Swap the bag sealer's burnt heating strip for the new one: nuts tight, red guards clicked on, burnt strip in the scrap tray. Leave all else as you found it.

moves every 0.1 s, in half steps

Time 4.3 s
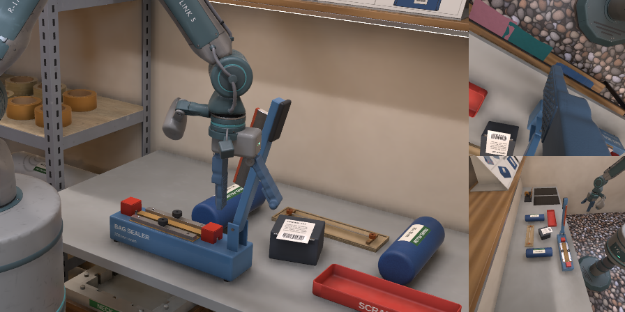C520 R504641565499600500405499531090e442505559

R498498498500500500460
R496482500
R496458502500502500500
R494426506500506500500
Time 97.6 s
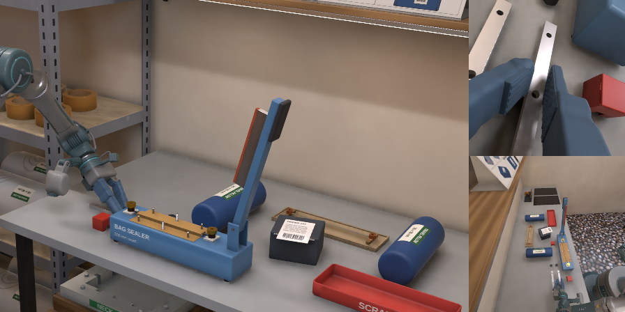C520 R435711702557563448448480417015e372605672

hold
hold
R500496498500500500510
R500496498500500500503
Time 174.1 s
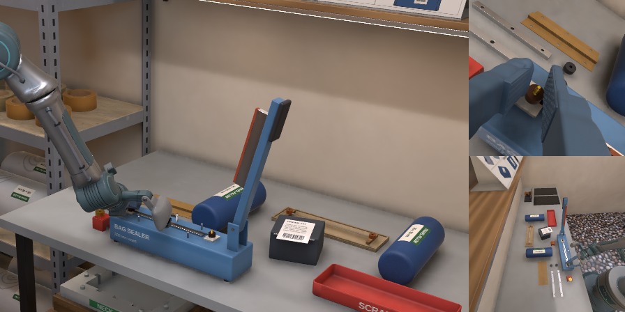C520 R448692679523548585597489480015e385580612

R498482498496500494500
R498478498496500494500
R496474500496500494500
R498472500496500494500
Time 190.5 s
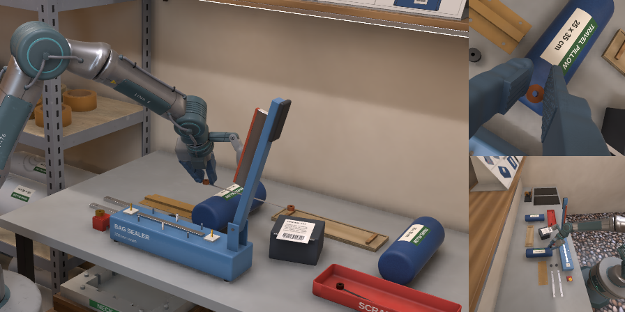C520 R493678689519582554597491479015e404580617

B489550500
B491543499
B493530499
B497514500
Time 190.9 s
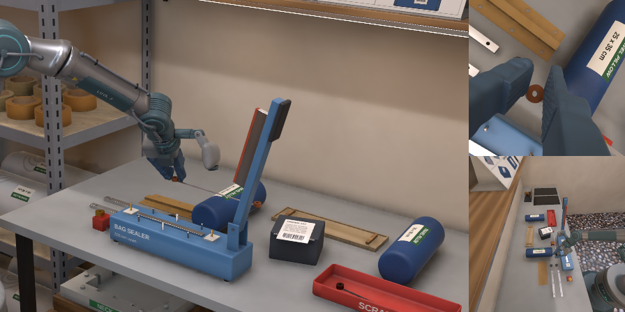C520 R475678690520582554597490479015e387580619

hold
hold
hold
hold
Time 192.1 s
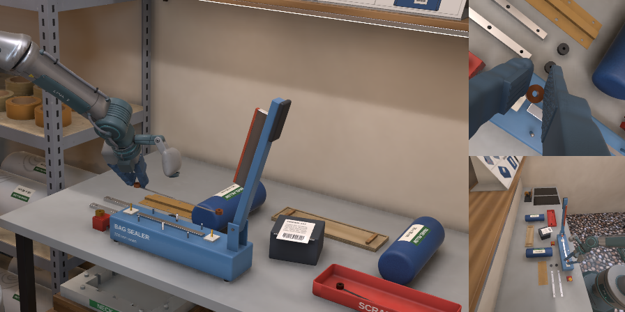C520 R452679679519582555598491480015e368573611

R479504490
hold
hold
hold
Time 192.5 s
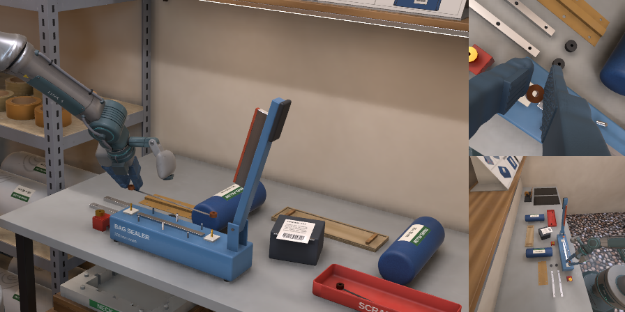C520 R449679678518582555598492480015e366573610

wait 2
R496496500
hold
R496498498
hold
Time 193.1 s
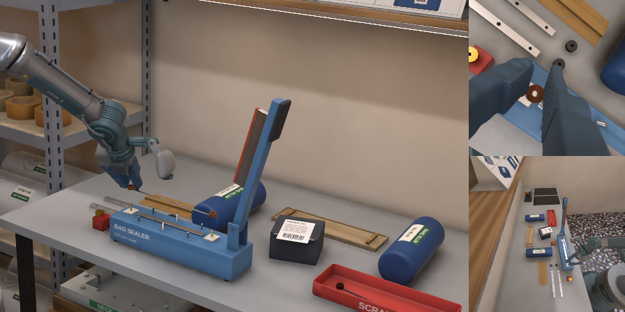C520 R449679678518582555598492480015e366573610

hold
hold
R498510502502500500500
R498522502504500500500
R498530502
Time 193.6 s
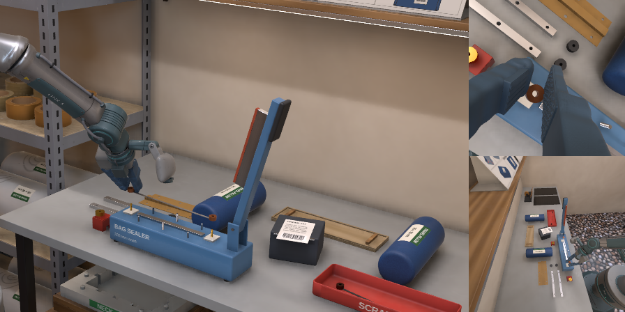C520 R449682679518581556598492480015e368573610

R498528500
R498524500
R496520498
R496512498
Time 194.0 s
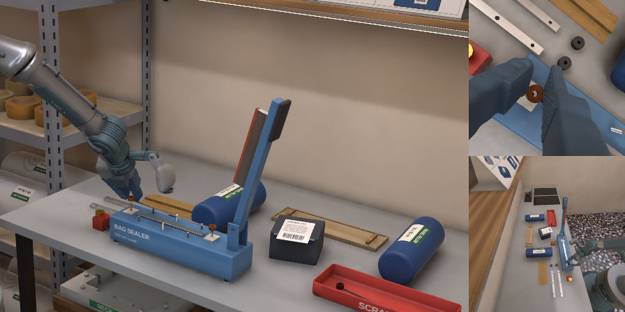C520 R449688679518581556598493480015e371574612

hold
hold
hold
R498498500
R498502500
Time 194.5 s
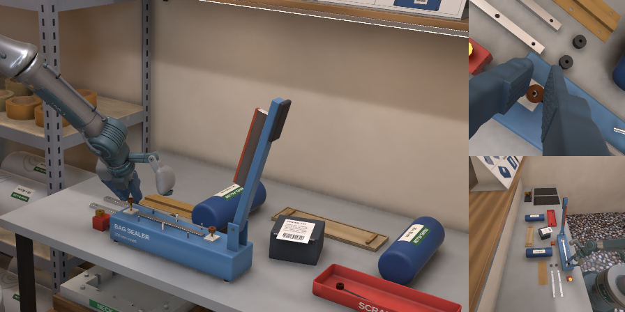C520 R449689679518581556598493480015e372574612

R498512500498500498500
R498518498498500496500
R498514498
hold
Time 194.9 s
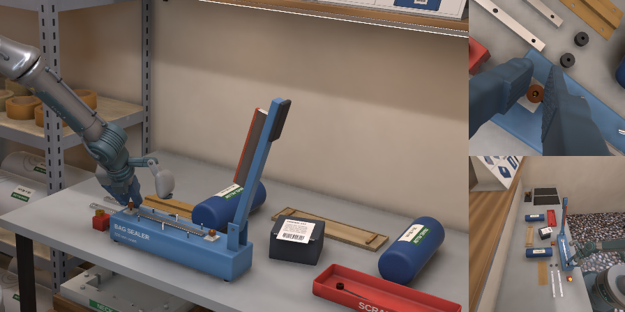C520 R449692679519581555598491480015e373575613

hold
hold
R498502500
R498506500500500500510
R496504500500500500503
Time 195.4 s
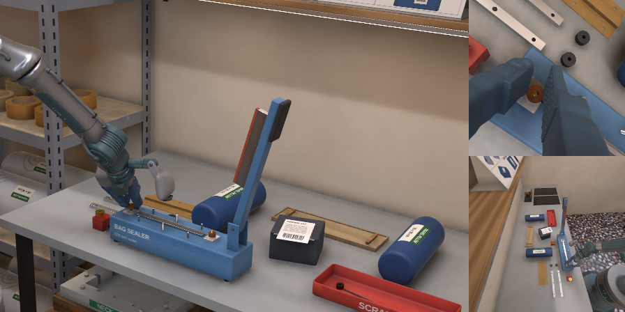C520 R449693679519581555598491480016e374575614

hold
hold
hold
hold
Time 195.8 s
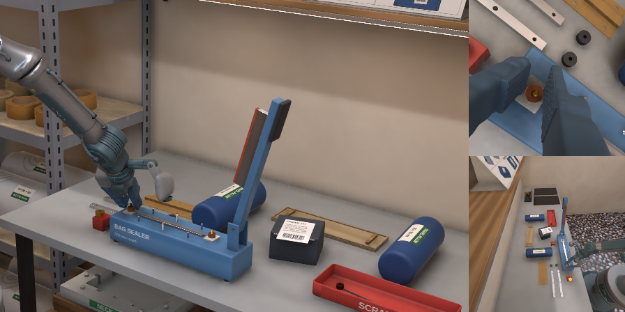C520 R449693679519581555598491480018e374575614

hold
hold
R500482498500500500503
R498466498498496498519
R492462501489478487500
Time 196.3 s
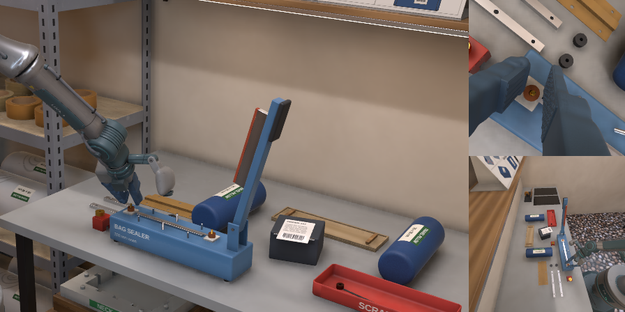C520 R449689678519582555598489483024e372574613

R482472505478454474500
R469482512468432466500
R457490517463416461500
R450494522461406461500
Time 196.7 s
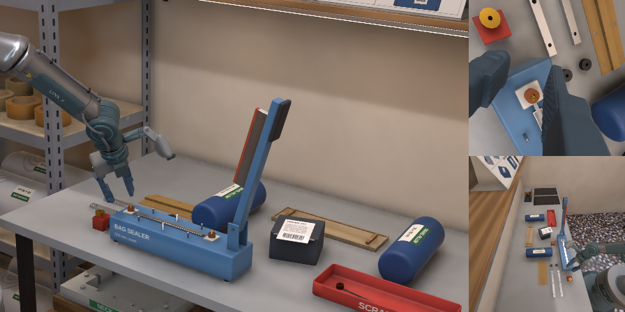C520 R442686682514589543586467539037e367573613

R448500522463402463500
R448504520464400469500
R448508520466398473500
R448512520467396480500
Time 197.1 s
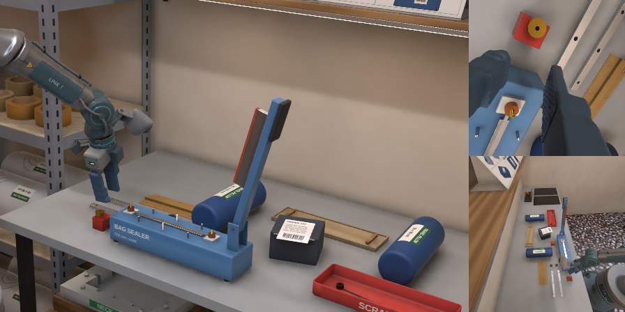C520 R431688686509596527527471592037e365573616

R450516520469396482500
R455522519471396488500
R459530515473396492500
R467536512474398496500
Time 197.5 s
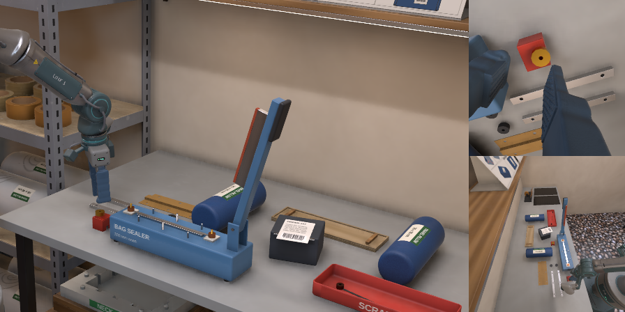C520 R423693690503599510452492587037e367575624

R475538506478406500500
R484532501484426503500
R492522497490450503500
R496508498496474502500
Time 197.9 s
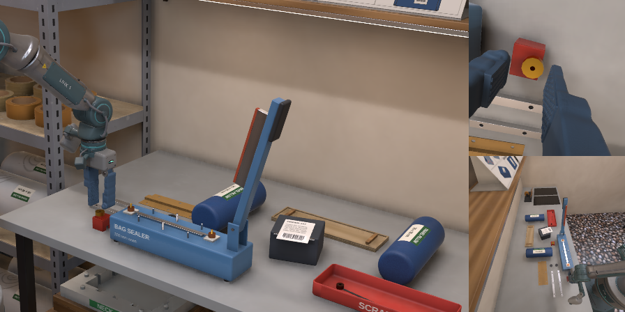C520 R420700690499600500416499555037e371578631

R498502500
hold
hold
R498508498
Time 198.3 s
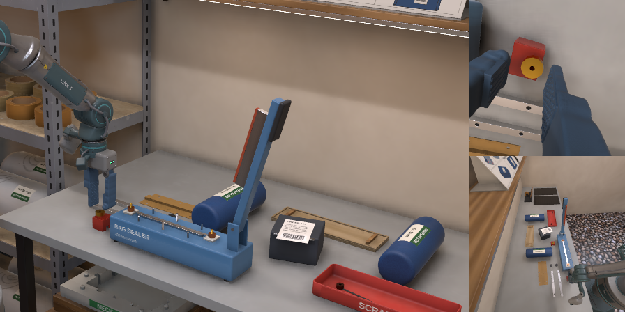C520 R420700690499600500416499554037e372579632

R498522496
R500532496
R502532498
R502518498
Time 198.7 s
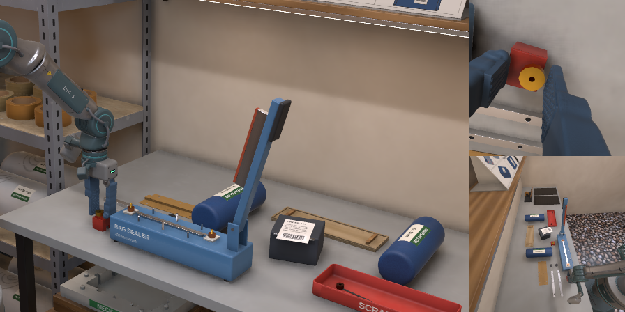C520 R421707690499600500416499554037e374580634

R502504496500500500463
hold
hold
hold
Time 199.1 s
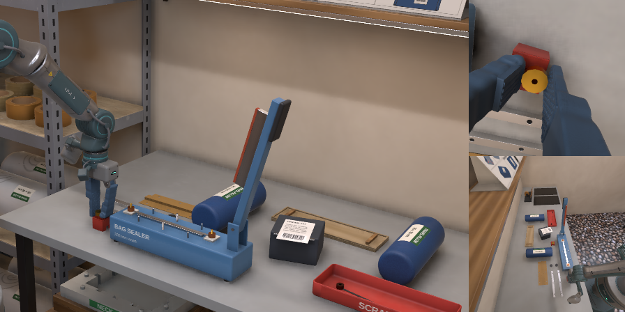C520 R421707690499600500416499554023e375581634

hold
hold
R498492500
R498484500500498498500
R498468498500478498500
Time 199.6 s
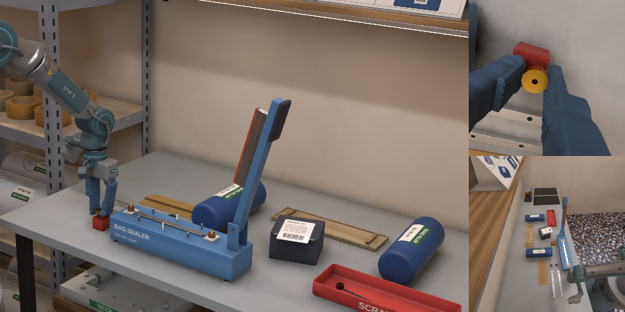C520 R421705690499600500415500552023e374580634

R502456494500452500500
R513442487500430500500
R524436480498414500500
R536440469498406500500
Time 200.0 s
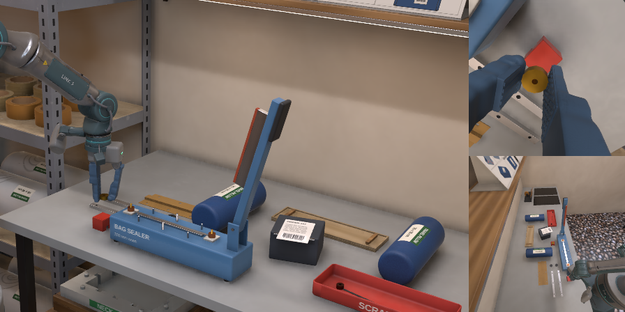C520 R425693687500600500400500500023e371578629

R547452459498402502500
R558468452498402502500
R560480450498402500500
R556490452498410498500
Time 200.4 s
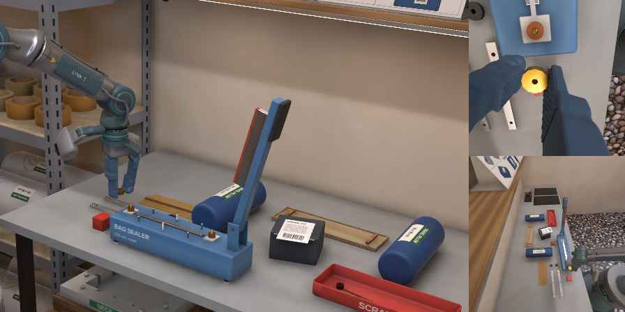C520 R437688678498600500424498435023e374577624

R549496457498420498500
R536502469498438498500
R523506482498458498500
R509506491498478498500
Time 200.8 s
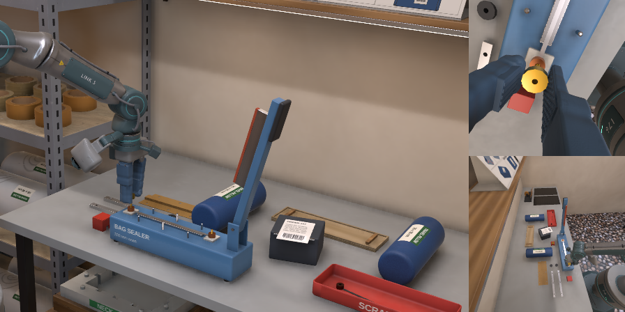C520 R444689672499600499456498410023e377578624

hold
hold
hold
R498502498
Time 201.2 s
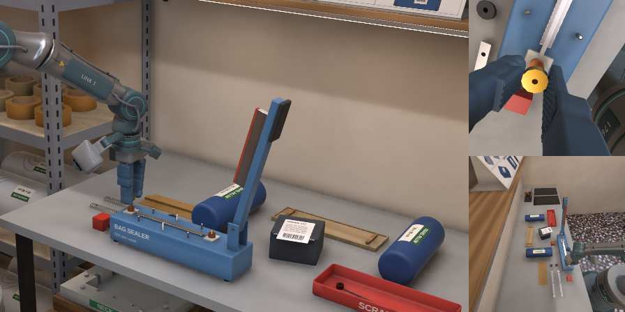C520 R444689672500600498457498410023e377578624

R500510498
R500514498
R498512500
R496508500
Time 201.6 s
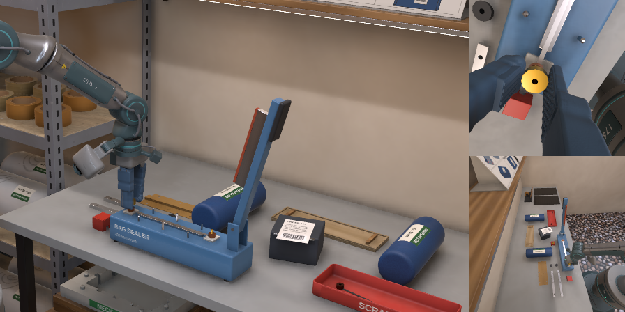C520 R444692672499600498457498410023e379579624

R498508500
R498506498
hold
hold
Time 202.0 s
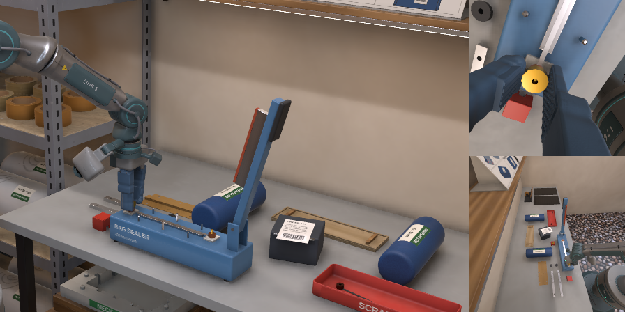C520 R445693672500600498457498410023e379579625

R494498502502548500500
R490498505502598500500
R489498507500620500500
R491498509500620500500
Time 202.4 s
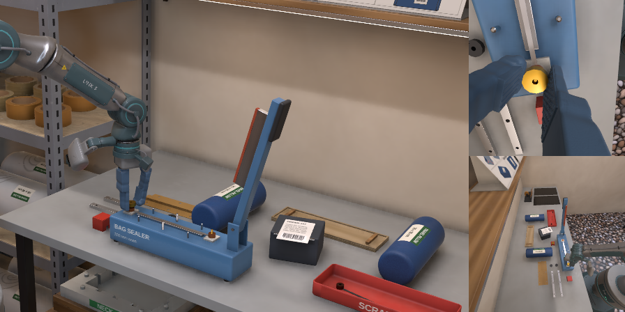C520 R443693673499600498410498456022e379579625

R493498510502620500500
R497498510502620500500
R499498510502620498500
R501498510502620498500
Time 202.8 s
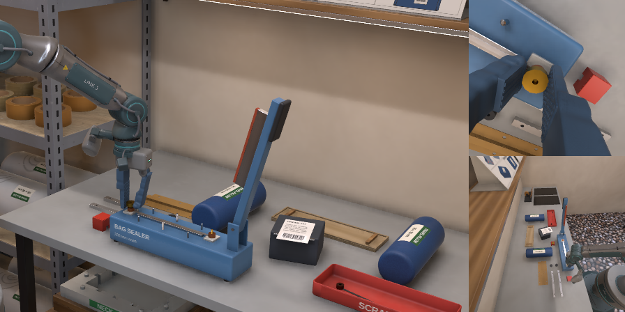C520 R443693676498600499409499541022e380580626

R503498508502620498500
R506498506502620498500
R508498505500620498500
R510498503500620498500
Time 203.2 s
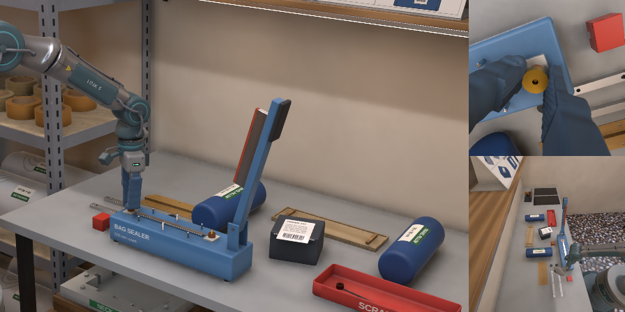C520 R445693677498600500474499596022e381580627

R510498499500620498500
R510498497500620498500
R510498495500620498500
R509498493500620498500
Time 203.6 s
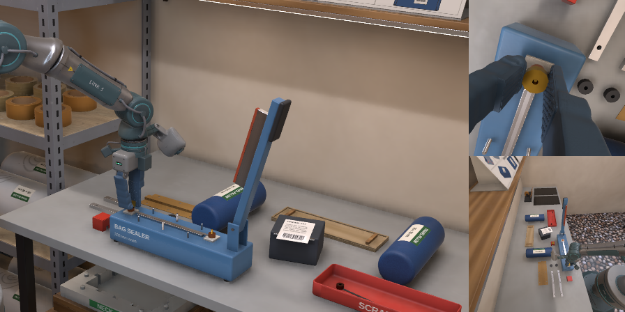C520 R447693677499600501558500582022e382581627

R507498488500620498500
R505498488498620500500
R503498486498620500500
R499498486498620500500
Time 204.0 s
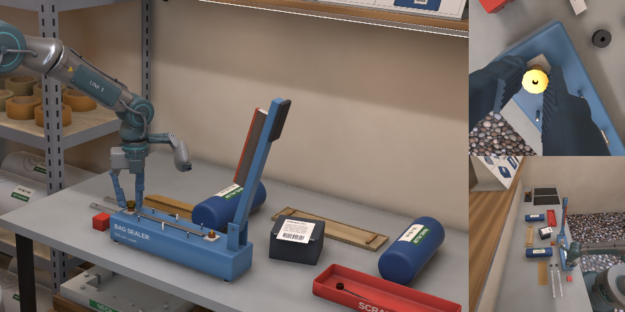C520 R449693675500600501600500507022e382581626

R497498486498620500500
R495498486498612500500
R495498490500570500500
R496498494500526500500
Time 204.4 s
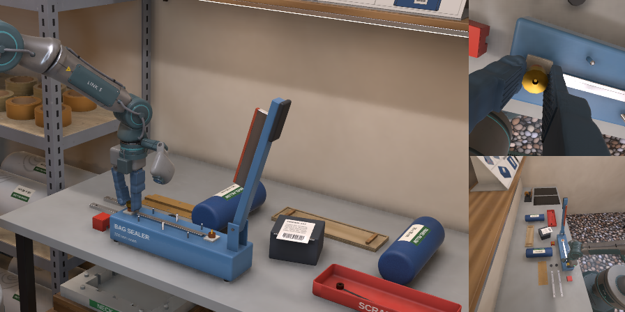C520 R448693673501600501584500446022e381580625

hold
hold
R498498498498498500510
hold
hold
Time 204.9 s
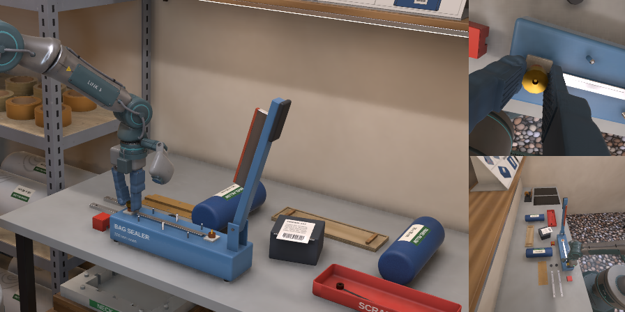C520 R448693673501600500584499445023e381580626

hold
R498496500500492500500
R502496504500450502500
R506496506500406502500
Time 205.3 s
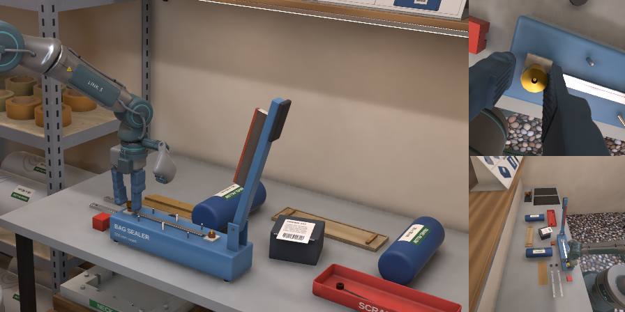C520 R449693673500600500591500458032e382580626

R505498510500384502500
R499498514500380500500
R495498516500378500500
R491496513502378500500
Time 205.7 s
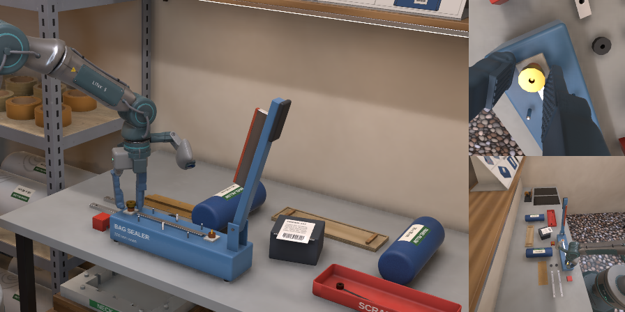C520 R449694676499600499591501542032e383581628

R489496511502380500500
R485496509502380500500
R483496507502378500500
R482498503502378500500
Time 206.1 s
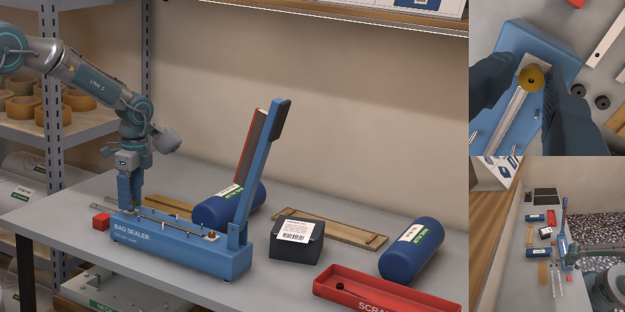C520 R447693678499600500525501597032e382581628

R482498499500380500500
R482498495500380500500
R484498493500380500500
R487496489500380500500
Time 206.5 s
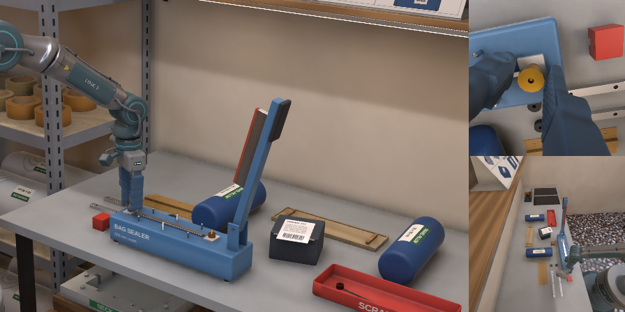C520 R444694678500600500441500580032e380580627

R487496487500380502500
R489498485500380502500
R493498483500380500500
R497498482500378500500
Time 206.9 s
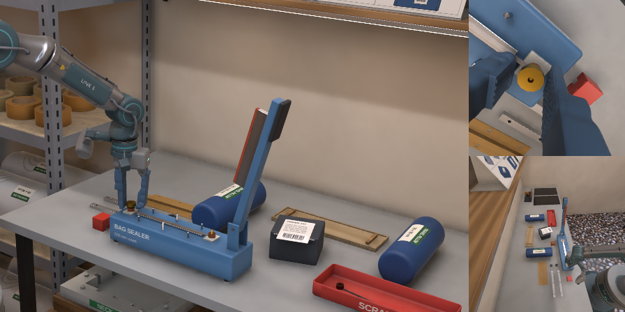C520 R442694675500600500400500505032e378579625

R501496482500378500500
R505498484500380500500
R507498486498380500500
R509498489498380500500
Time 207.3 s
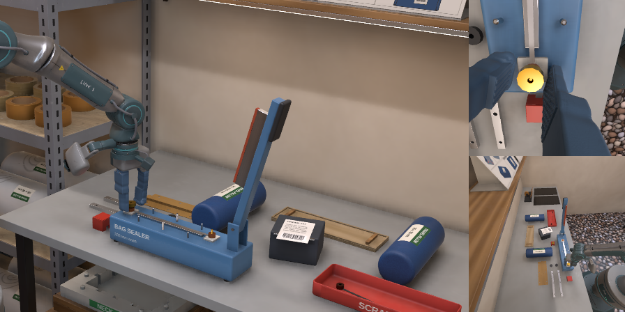C520 R443694672499600500433500426032e378579624

R513496493498380500500
R512496495500384498500
R508498499500408498500
R504498502500438500468
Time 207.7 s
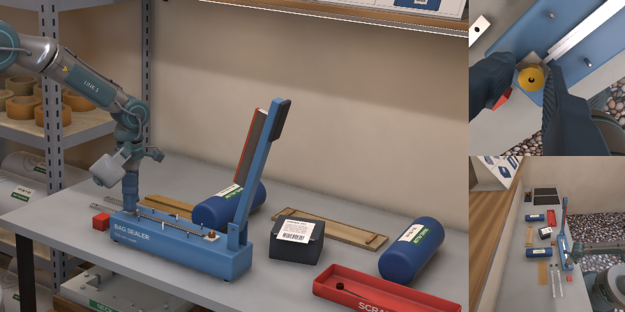C520 R446693671499600500507500400032e380579624

R502498504500468500500
hold
hold
R496496496500510498500
